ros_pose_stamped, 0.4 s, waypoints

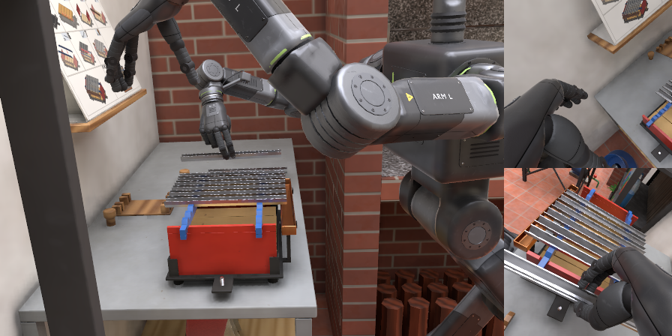R 423 -314 1003, -22 -2 -98, 18 98 -6, 16, tips 17 29 124, 24 60 125, 7 60 126, -10 43 56, -22 42 51. L 562 156 1268, -11 -16 -98, -90 43 3, 96, tips 15 12 123, 21 -106 124, 4 -106 125, -13 -107 122, -28 -104 102. Base. Camera 517 924 1364, -12 -94 -31, -99 14 -5
right_pose: {position: {x: 0.4227, y: -0.3139, z: 1.0032}, orientation: {x: -0.091, y: -0.990, z: 0.020, w: 0.107}}
right_gripper: {position: 0.0162}
right_thumb: {thumb_x: 0.0166, thumb_y: 0.0289, thumb_z: 0.1242}
right_index: {index_x: 0.0244, index_y: 0.0598, index_z: 0.1254}
right_middle: {middle_x: 0.0070, middle_y: 0.0604, middle_z: 0.1257}
right_ring: {ring_x: -0.0105, ring_y: 0.0427, ring_z: 0.0555}
right_little: {little_x: -0.0221, little_y: 0.0417, little_z: 0.0506}
left_pose: {position: {x: 0.5615, y: 0.1558, z: 1.2680}, orientation: {x: 0.534, y: -0.840, z: 0.038, w: 0.091}}
left_gripper: {position: 0.0960}
left_thumb: {thumb_x: 0.0151, thumb_y: 0.0120, thumb_z: 0.1231}
left_index: {index_x: 0.0211, index_y: -0.1056, index_z: 0.1242}
left_middle: {middle_x: 0.0040, middle_y: -0.1062, middle_z: 0.1253}
left_ring: {ring_x: -0.0125, ring_y: -0.1069, ring_z: 0.1215}
left_little: {little_x: -0.0281, little_y: -0.1044, little_z: 0.1022}
base: {forward: 0.0000, left: 0.0000, turn_left: 0.000}

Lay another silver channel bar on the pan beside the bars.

right_pose: {position: {x: 0.4520, y: -0.1690, z: 1.0344}, orientation: {x: -0.091, y: -0.990, z: 0.018, w: 0.107}}
right_gripper: {position: 0.0009}
right_thumb: {thumb_x: 0.0186, thumb_y: 0.0589, thumb_z: 0.1124}
right_index: {index_x: 0.0215, index_y: 0.0453, index_z: 0.1197}
right_middle: {middle_x: 0.0056, middle_y: 0.0455, middle_z: 0.1186}
right_ring: {ring_x: -0.0107, ring_y: 0.0429, ring_z: 0.0553}
right_little: {little_x: -0.0216, little_y: 0.0417, little_z: 0.0505}
left_pose: {position: {x: 0.5615, y: 0.1565, z: 1.2679}, orientation: {x: 0.534, y: -0.839, z: 0.039, w: 0.091}}
